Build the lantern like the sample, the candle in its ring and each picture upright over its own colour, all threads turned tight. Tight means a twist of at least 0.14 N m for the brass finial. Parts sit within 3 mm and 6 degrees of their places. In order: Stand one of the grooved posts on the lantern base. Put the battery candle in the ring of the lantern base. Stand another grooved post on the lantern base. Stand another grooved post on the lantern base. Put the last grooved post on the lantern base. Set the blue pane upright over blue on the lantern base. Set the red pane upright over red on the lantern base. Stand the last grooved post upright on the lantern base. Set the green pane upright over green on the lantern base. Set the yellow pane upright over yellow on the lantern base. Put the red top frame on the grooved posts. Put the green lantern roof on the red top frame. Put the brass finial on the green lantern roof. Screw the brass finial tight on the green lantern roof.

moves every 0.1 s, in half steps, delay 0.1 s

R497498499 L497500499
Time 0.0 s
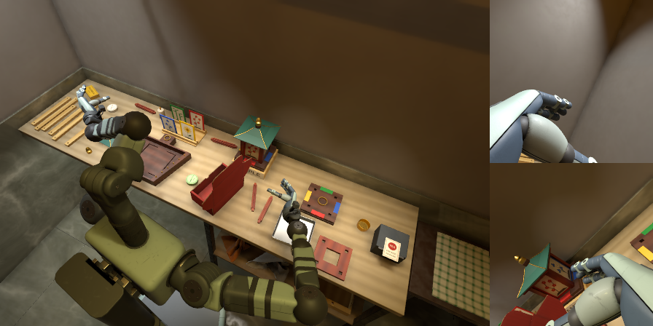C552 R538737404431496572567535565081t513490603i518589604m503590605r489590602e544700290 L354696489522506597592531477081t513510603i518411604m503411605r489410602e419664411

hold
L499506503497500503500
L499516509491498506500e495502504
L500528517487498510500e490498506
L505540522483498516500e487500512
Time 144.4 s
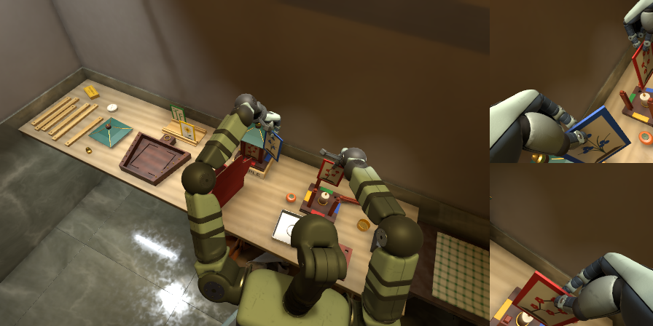C552 R590713413482598512557500582000t513531605i514544605m505537559r492535552e588650314 L531694432516598486427502431000t512467604i514454605m506464559r492466553e473661359

hold
hold
hold
R504526494499498498500
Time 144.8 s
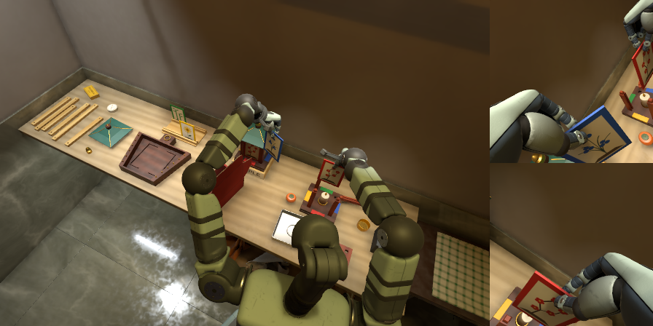C552 R591713413482598512557500582000t513531605i514544605m505537559r492535552e588650314 L532694432516598486427502431000t512467604i514454605m506464559r492466553e473661359

R509552490496494495500
R511562489496494495500
R511556489496494495500
R505534491
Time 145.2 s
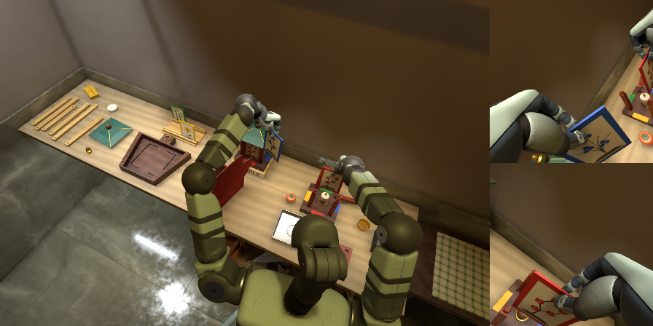C552 R592724411485598509554501584000t513531605i514544605m505537559r492535552e589651316 L532694432516598486427502431000t512467604i514454605m506464559r492466553e473661359

R502510495
hold
hold
R502500499497500499500
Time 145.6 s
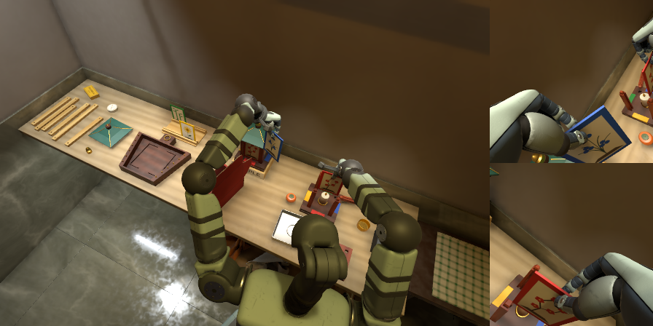C552 R593726411486599508553501585000t513531605i514544605m505537559r492535552e590652318 L532694432516598486427502431000t512467604i514454605m506464559r492466553e473661359

R503504501495500498500
R501506502495502498500
R501506502497502497500
R501510497497500497500
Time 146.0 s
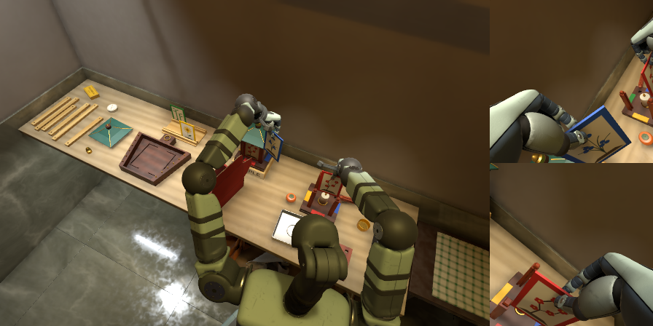C552 R593728412488599504554503584000t512531605i514544605m505537559r492535552e588653320 L532694432516598486427502431000t512467604i514454605m506464559r492466553e473661359

R500510496
R499506498
R497502499
R496500500
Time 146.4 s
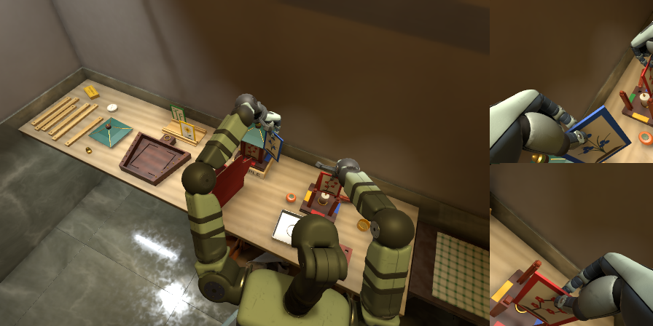C552 R593730412489599503554503584000t512531605i514544605m505537559r492535552e588654321 L532694432516598486427502431000t512467604i514454605m506464559r492466553e473661359

R497500499501500502500
R505502496502500506500
R513504490506500510500
R515504490506500509500
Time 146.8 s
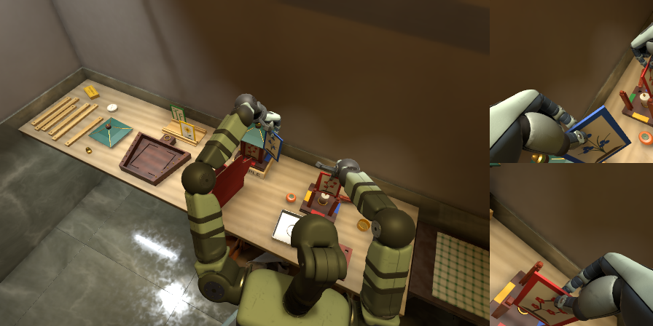C552 R592730412486599505554504584000t512531605i514544605m505537559r492535552e589654321 L531694432516598486427502431000t512467604i514454605m506464559r492466553e473661359

R511502491503500507500
R507502495
R507502495501500504500
hold
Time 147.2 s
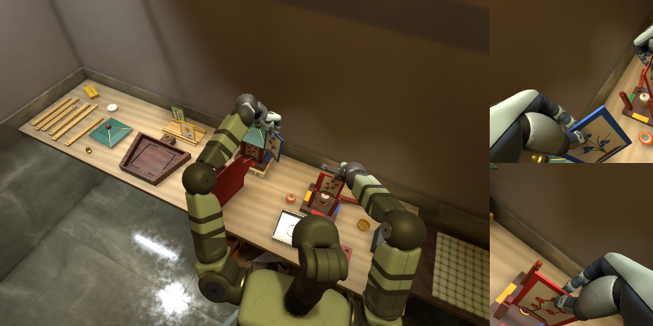C552 R595731411481598507553505584000t512531605i514544605m505537559r492535552e593653320 L532694432516598486427502431000t512467604i514454605m506464559r492466553e473661359

hold
hold
R502498495501502502500
R502500495
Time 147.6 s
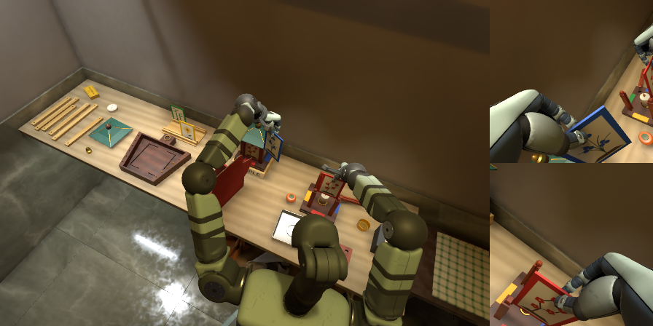C552 R595731411480598507554505584000t512531605i514544605m505537559r492535552e594653319 L532694432516598486427502431000t512467604i514454605m506464559r492466553e473661359

R503504497503500501500
R501506497
R501506497
R501504497
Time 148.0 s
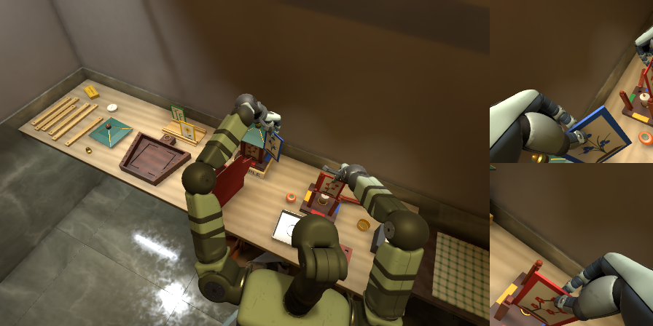C552 R595733410479597508554504584000t512531605i514544605m505537559r492535552e595653319 L532694432516598486427502431000t512467604i514454605m506464559r492466553e473661359

R501502497
hold
hold
R500514496
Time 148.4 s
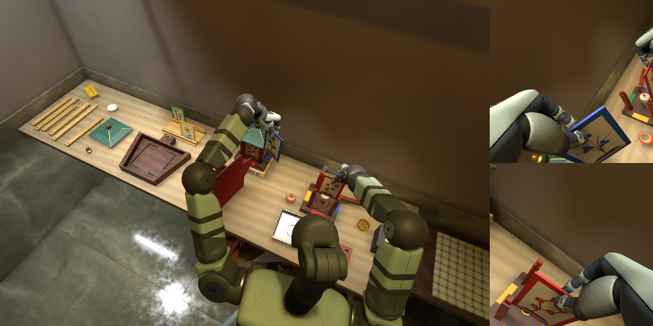C552 R595733410479597508554504584000t512531605i514544605m505537559r492535552e595653320 L532694432516598486427502431000t512467604i514454605m506464559r492466553e473661359

R500530496
R501540497
R501546497
R501554497500502500500
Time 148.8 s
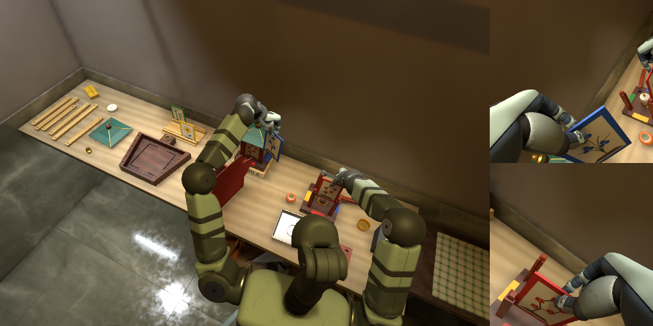C552 R595740410479598508554504584000t512531605i514544605m505537559r492535552e595655322 L532694432516598486427502431000t512467604i514454605m506464559r492466553e473661359

R501564497
R501568497
R501566497
R501558497
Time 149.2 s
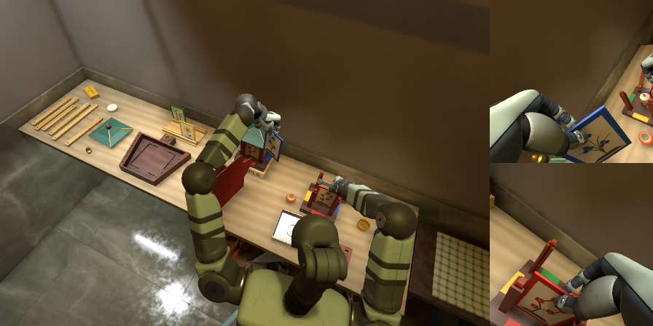C552 R595757410480598508555505584000t512531605i514544605m505537559r492535552e596662331 L532694432516598486427502431000t512467604i514454605m506464559r492466553e473661359

R501546497
R501532497
R501520497t501502499i500498500
Rt500501500i500499500
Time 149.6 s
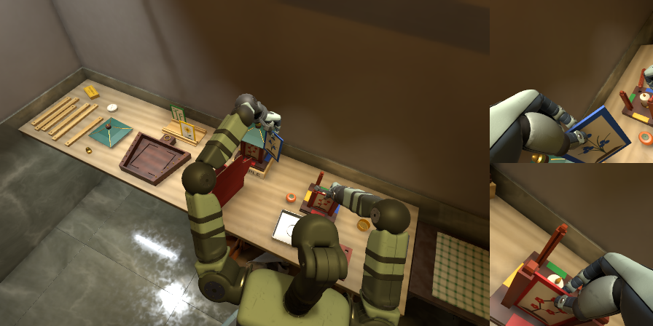C552 R595765410480598508554504584000t512531605i514544605m505537559r492535552e596666334 L532694432516598486427502431000t512467604i514454605m506464559r492466553e473661359

Rt500499500i500500499
Ri500500499
Rt500499500i500503500
R499500498i500504500
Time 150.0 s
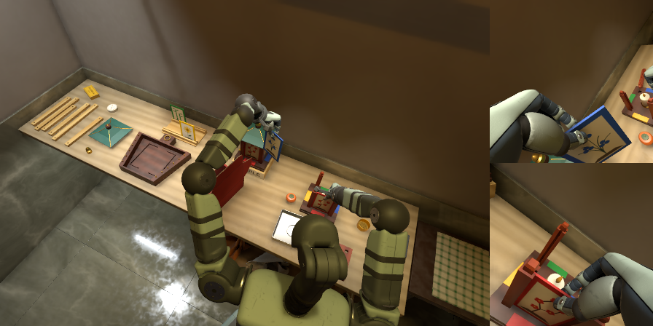C552 R595765410480598508555504584000t512529605i514543605m505537559r492535552e596666335 L532694432516598486427502431000t512467604i514454605m506464559r492466553e473661359

Rt500498500i499509501
Rt500494500i498515500m500500501r500500501
Rt500492499i498515498m500500502r500499502
Rt500495499i499508498
Ri500503499m500500502r500499502
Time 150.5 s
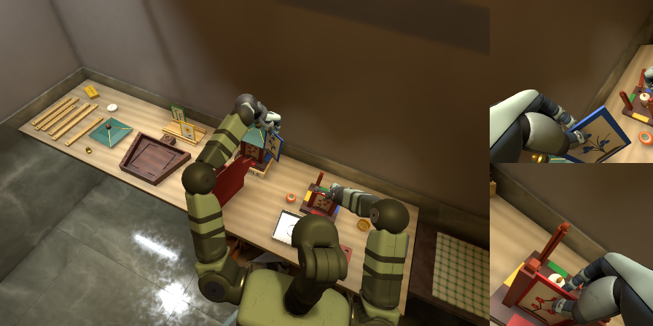C552 R595765410480598508555504584008t512525605i513553606m505537560r492535553e596667335 L532694432516598486427502431000t512467604i514454605m506464559r492466553e473661359

hold
R501496497r500500501
R501488497
R501476497
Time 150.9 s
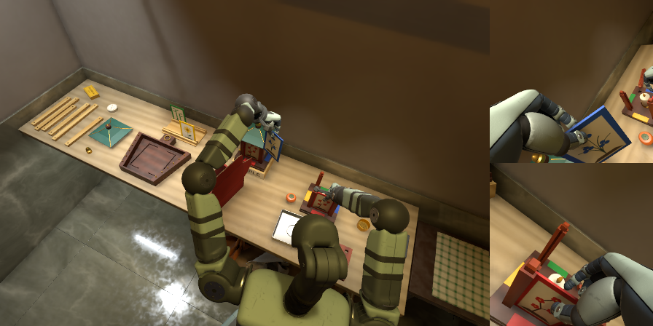C552 R595765410480598508555504584011t512523604i513556605m505537562r492534555e596666335 L532694432516598486427502431000t512467604i514454605m506464559r492466553e473661359

R503458497
R509444496t500497500i500503500
R532452500502494499500t500494500i500505500
R560468504502488499500
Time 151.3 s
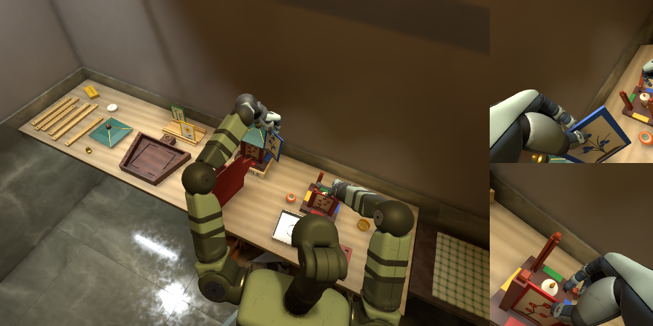C552 R596755410480598508554504584013t512521604i513557605m505537562r492534555e598661330 L532694432516598486427502431000t512467604i514454605m506464559r492466553e473661359

R585484507502484499500
R600496507502482499500
R603500508502480499500
R600502507502480499500
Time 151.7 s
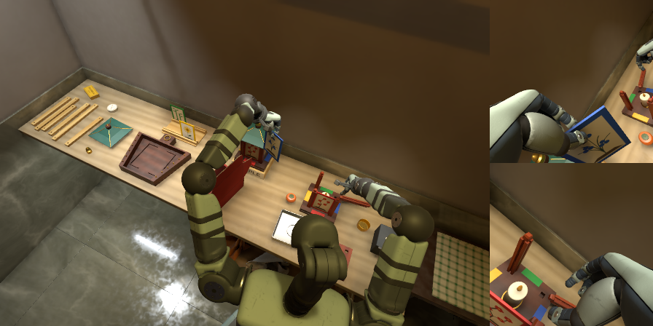C552 R613753412480598507545503589020t512517604i513561605m505537562r492534555e608663328 L532694432516598486427502431000t512467604i514454605m506464559r492466553e473661359

R593512506504482499500
R584522505504484499500
R575538504502486499500
R567552505502488499500
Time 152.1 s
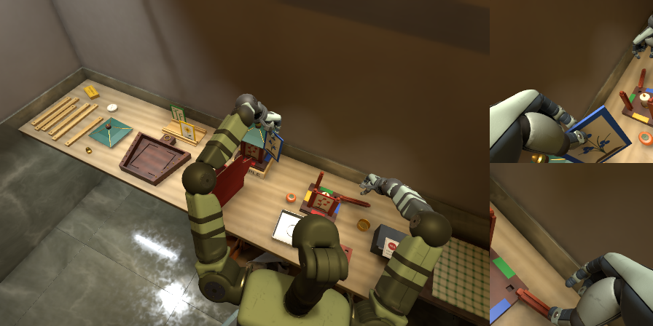C552 R634756414479598506531501595020t512517604i513561605m505537562r492534555e622670328 L532694432516598486427502431000t512467604i514454605m506464559r492466553e473661359

R556566505502490499500
R547578505502490499500
R542582503502492499500
R537576500502494499500
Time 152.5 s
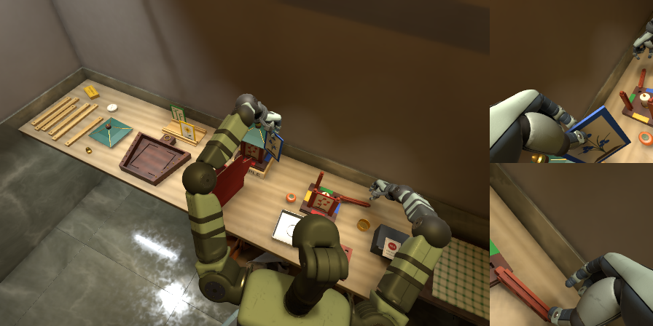C552 R647770416479598504523500597020t512517604i513561605m505537562r492534555e631685332 L532694432516598486427502431000t512467604i514454605m506464559r492466553e473661359

R526556500502496499500
R514534498502496499500
R504514499
hold
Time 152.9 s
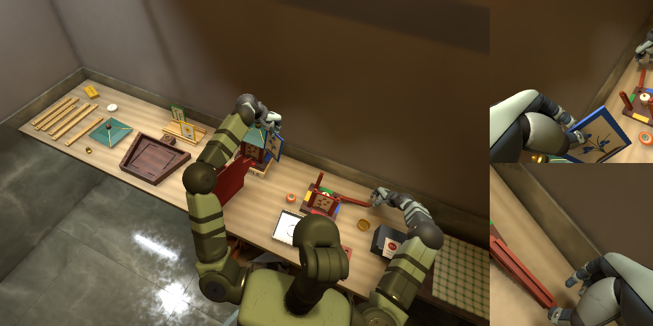C552 R653784416479598504518500598020t512517604i513561605m505537562r492534555e636698335 L532694432515598486427501431000t512467604i514454605m506464559r492466553e473661359

hold
hold
hold
hold
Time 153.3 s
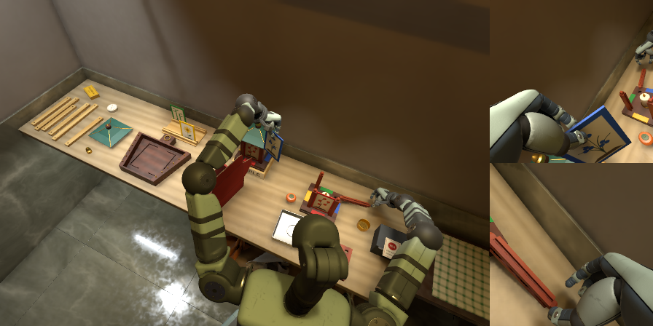C552 R653784416479598504518499598020t512517604i513561605m505537562r492534555e636698335 L532694432516598486427502431000t512467604i514454605m506464559r492466553e473661359

hold
R497496497
hold
hold
